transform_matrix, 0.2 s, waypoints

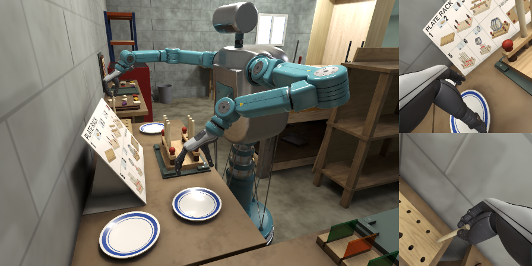R 660 -351 205, 0 0 -100, 100 10 0, 3, tips 16 38 124, 24 55 125, 6 57 125. L 401 369 106, 0 0 -100, -100 0 0, 96, tips 15 12 123, 21 -106 124, 4 -106 125. Base. Camera 605 1008 516, -30 -87 -39, -95 32 1
right matrix: -0.096 0.995 -0.001 0.660 0.995 0.096 0.002 -0.351 0.002 -0.001 -1.000 0.205; gripper: 0.003; thumb: 0.016 0.038 0.124; index: 0.024 0.055 0.125; middle: 0.006 0.057 0.125
left matrix: 0.002 -1.000 -0.004 0.401 -1.000 -0.002 0.000 0.369 0.000 0.004 -1.000 0.106; gripper: 0.096; thumb: 0.015 0.012 0.123; index: 0.021 -0.106 0.124; middle: 0.004 -0.106 0.125
base: 0.000 0.000 0.000

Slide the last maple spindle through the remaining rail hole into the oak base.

right matrix: -0.096 0.995 -0.007 0.652 0.995 0.096 0.004 -0.337 0.005 -0.007 -1.000 0.238; gripper: 0.000; thumb: 0.015 0.046 0.122; index: 0.023 0.051 0.124; middle: 0.006 0.054 0.124
left matrix: 0.002 -1.000 -0.004 0.401 -1.000 -0.002 0.000 0.369 0.000 0.004 -1.000 0.105
